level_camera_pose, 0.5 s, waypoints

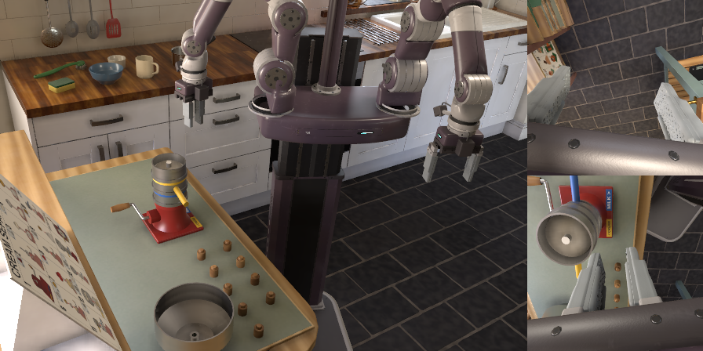R -155 675 1347, -1 100 -1, 73 1 68, 26. L 489 649 1080, 0 100 0, 99 0 13, 94. Base. Camera 1012, 3 53 85, 100 -6 0
R461669587499600499573501568026 L622662520500600500599500513094 B500500500

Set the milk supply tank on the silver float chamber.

R472677545500600500573500568026
